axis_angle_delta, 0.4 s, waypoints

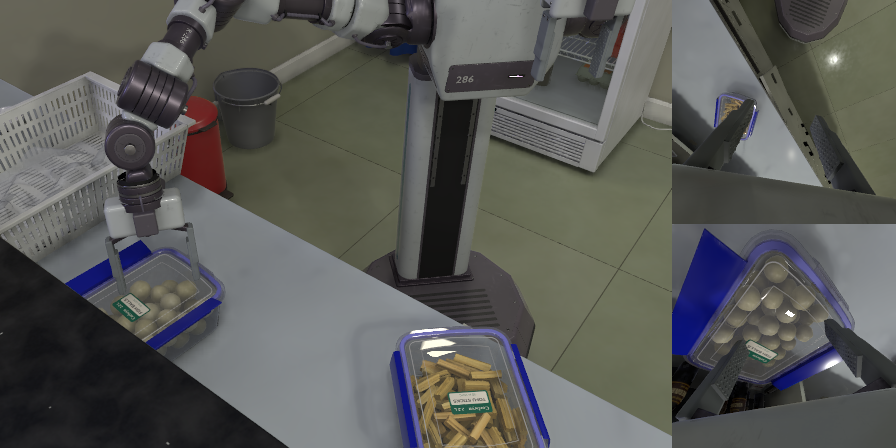R 491 -641 105, 27 4 -96, -15 99 0, 104. L 481 -34 421, -1 -3 -100, -5 100 -3, 76. Camera 1286 -456 863, -76 9 -64, 12 99 0

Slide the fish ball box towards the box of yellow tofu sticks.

right position: -0.1 1.7 -1.5; rotation: -0.01 -0.05 1.00 1.6
left position: 0.9 -3.0 -2.9; rotation: -0.60 0.08 0.79 10.7; gripper: 2.2
